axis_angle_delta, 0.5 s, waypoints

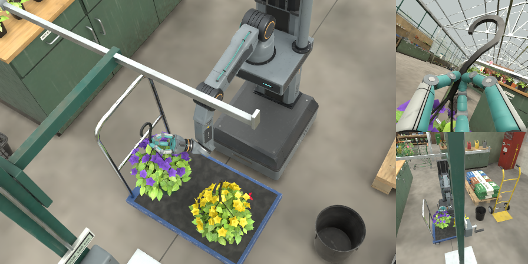R 674 -194 755, 58 -69 44, -77 -64 0, 1, tips 0 -12 146, 5 4 143, -7 5 144. Camera 1294 699 2433, -39 -37 -84, -55 83 -12

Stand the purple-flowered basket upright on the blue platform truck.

position: 0.0 -0.1 -12.3; rotation: 0.63 -0.77 -0.09 0.1; gripper: 3.0; thumb: -0.3 3.5 -2.8; index: -0.6 -2.2 -1.0; middle: 2.4 -2.7 -2.8
